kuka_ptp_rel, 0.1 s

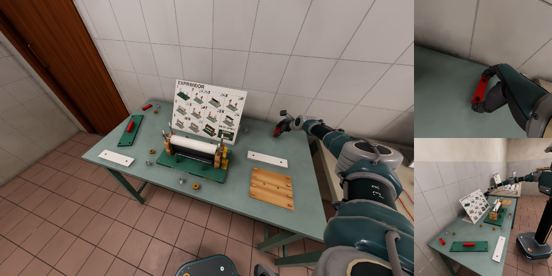R joints 68 58 -90 41 100 -27 25, 656 -570 27, 22 25 -94, 77 -63 2, 75, tips 15 4 125, 23 94 126, 6 94 125, -9 40 62, -21 40 55. Torso joints 692. Base. Head -11 46. Camera 133 -22 614, 68 -13 -72, -20 -98 0

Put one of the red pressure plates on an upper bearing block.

PTP_REL {A1 0.36, A2 0.25, A3 -0.01, A4 0.33, A5 -0.35, A6 -0.33, A7 0.28}
GRIP(60.3)
SET_little({little_x -0.7, little_y 0.2, little_z -1.2})
